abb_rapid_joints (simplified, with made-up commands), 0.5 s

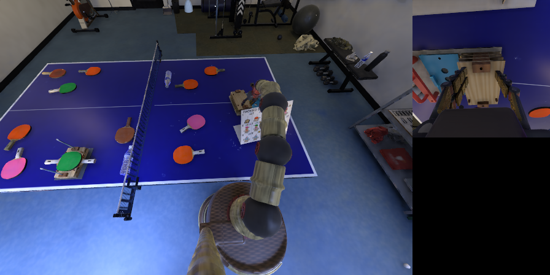R joints 17 65 15 43 13 41 145, 886 -215 127, 30 6 -95, -18 98 1, 68. Torso joints 324. Base. Head -3 60. Camera 50 185 1038, 49 -2 -87, -5 -100 0
MoveAbsJ [16.8,64.6,15.3,43.3,12.8,41.1,144.6], v10, fine, tool0;
g_MoveTo 67.8;
Set_torso [323.8];
Set_base [0.0,0.0,0.0];
Set_head [-2.8,60.3];

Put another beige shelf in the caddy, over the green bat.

MoveAbsJ [16.8,64.6,15.5,43.4,12.9,40.6,144.5], v10, fine, tool0;
